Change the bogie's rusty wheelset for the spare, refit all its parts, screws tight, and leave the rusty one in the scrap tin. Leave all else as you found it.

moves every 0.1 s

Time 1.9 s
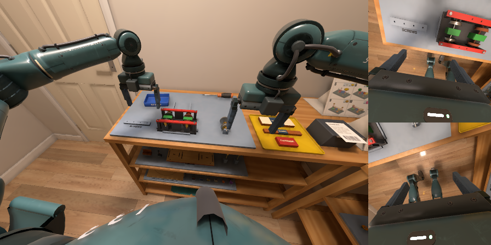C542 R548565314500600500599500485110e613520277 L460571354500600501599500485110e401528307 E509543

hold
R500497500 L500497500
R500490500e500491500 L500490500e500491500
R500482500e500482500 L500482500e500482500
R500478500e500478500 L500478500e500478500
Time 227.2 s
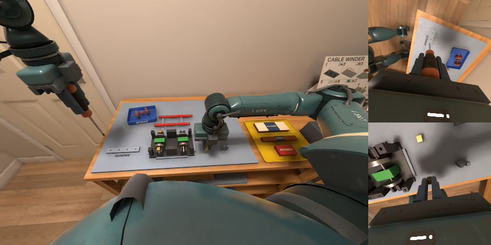C547 R522607317500600501600500504011e597551315 L427557319500600500485500599029e382513259 E482547

R478468499500499500500e477486517
R459484498e457499525
R449496497499498500500
R452502497500498500500
R469509498
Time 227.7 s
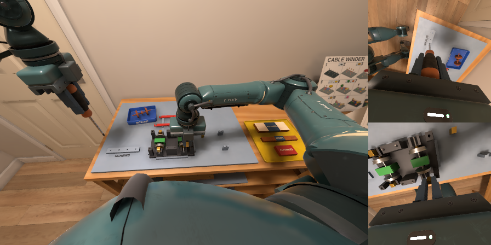C547 R501602316501600500600499506011e577550326 L427558319500600500485500599029e383513259 E482547

R487514499
R497511500
hold
R500500500500499500500
hold
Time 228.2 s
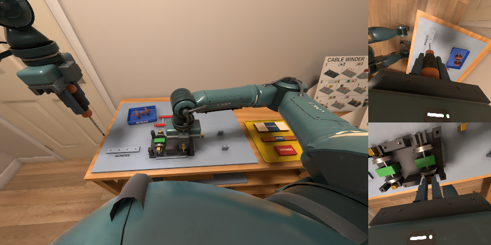C547 R499605316500600501600500507011e573552327 L427558319500600500485500599029e382513259 E482547

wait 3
R500501500
R500502500
R500504499499500500500
R500505499
R500505500
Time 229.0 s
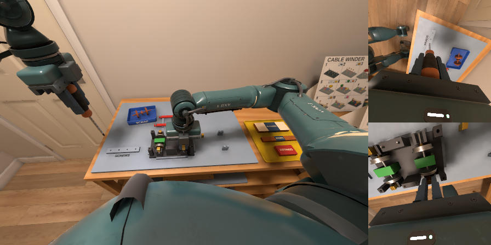C547 R499607316500600500600500507011e573553327 L427558319500600500485500599029e382513259 E482547

R500505500
R500505500
hold
R500500500
hold
hold
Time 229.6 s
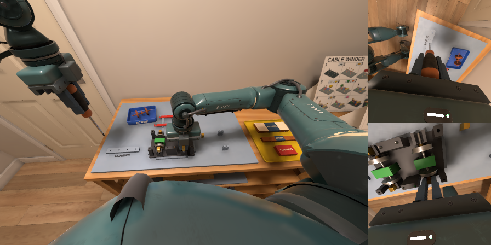C547 R499608316500600500600500507011e573553327 L427558319500600500485500599029e382513259 E482547

hold
hold
hold
R500500500500500500510
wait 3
R500498500
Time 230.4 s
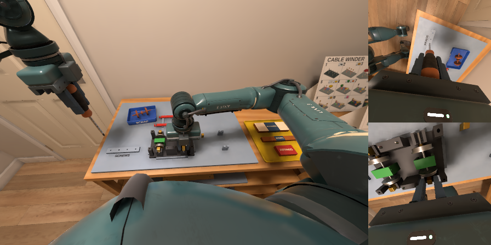C547 R499608316500600500600500507021e573553327 L427558319500600500485500599029e382513259 E482547

R500492500
R502486502
R510482511500501501503
R519482520
R528490528
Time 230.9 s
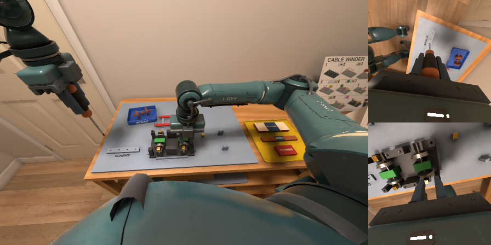C547 R503601320499600500600501506024e578549326 L427558319500600500485500599029e382513259 E482547

R532497534
R534501536
R532505533
R524517525
R516526516
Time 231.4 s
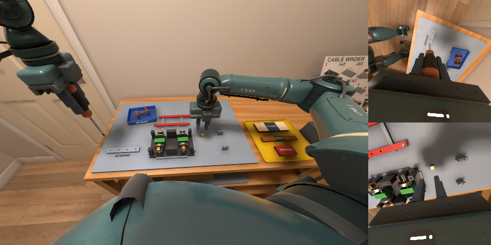C547 R519603338499600499600501506024e592548319 L427557319500600500485500599029e382513259 E482547

R507525507
R502517502
R500508500
hold
hold
hold
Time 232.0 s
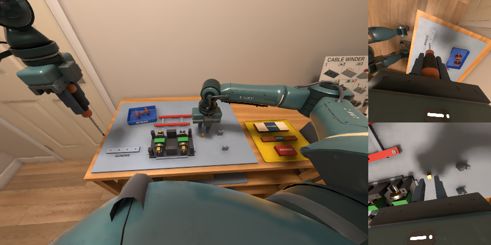C547 R521611339499600500600501506024e593551318 L427558319500600500485500599029e382513259 E482547

hold
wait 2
R500506500501501500500
R499513500
R500517500500501500500
R500515500500501500476
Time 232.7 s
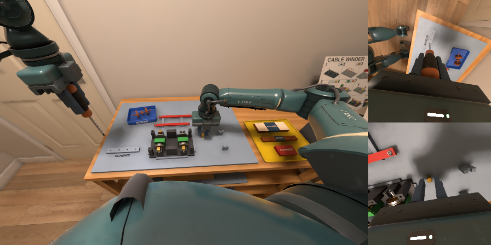C547 R521617339499600500600501505024e593553318 L427558319500600500485500599029e382513259 E482547

R500509500
hold
hold
hold
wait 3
R500492500
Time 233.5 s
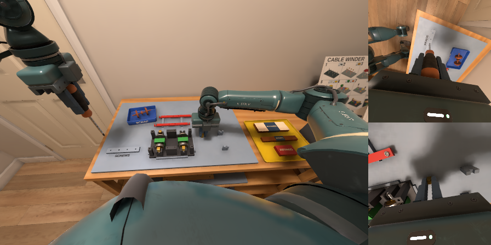C547 R521618339499600501600501505011e593554318 L427558319500600500485500599029e382513259 E482547

R500481500
R499466500
R495458499
R477468498e482487513
R459485497499499499500
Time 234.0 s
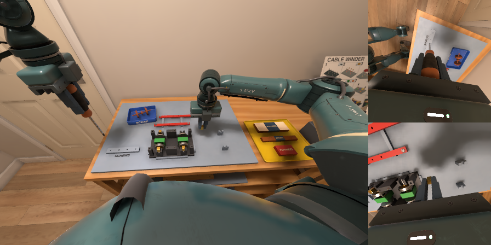C547 R517602339499600501600501505011e590548321 L427557319500600500485500599029e382513259 E482547

R450496497
R452502496500499500500
R469509497
R487514499
R497510500
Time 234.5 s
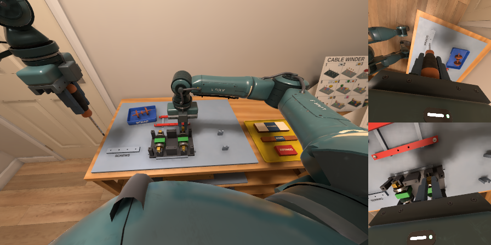C547 R498604338500600500600500506011e572550328 L427557319500600500485500599029e383513259 E482547

hold
R500500500
hold
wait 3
R500501500
R499503500500499500500
